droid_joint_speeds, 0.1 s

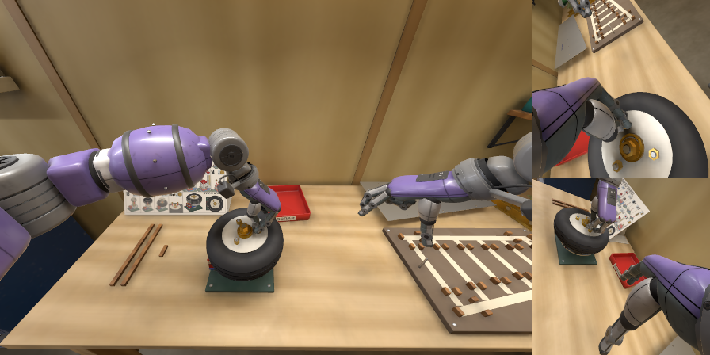R joints 48 64 -2 123 87 -86 -7, 415 -264 1070, 0 0 -100, 70 71 0, 96, tips 15 -12 123, 23 106 124, 6 106 125, -10 40 66. L joints 110 31 -88 99 92 -70 -12, 467 25 999, -5 26 -96, -18 95 26, 0, tips 13 -51 119, 23 -47 124, 4 -51 124, -10 -43 56. Torso joints 456. Base. Head 0 34. Camera 162 2 1361, 83 0 -56, 0 -100 0

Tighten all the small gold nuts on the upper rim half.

[0.00, 0.00, 0.00, 0.01, 0.00, 0.00, 0.01, 0.00, 0.000, 0.000, 0.000, 0.000, 0.000, 0.000, 0.000, 0.000, 0.000, 0.000, 0.000, 0.000, 0.00, 0.01, 0.00, 0.01, 0.00, 0.00, 0.00, 1.00, -0.019, 0.136, 0.069, 0.022, -0.108, 0.037, 0.005, -0.081, 0.036, 0.000, 0.013, 0.039, 0.000, 0.000, 0.000, 0.00, 0.00, 0.00]
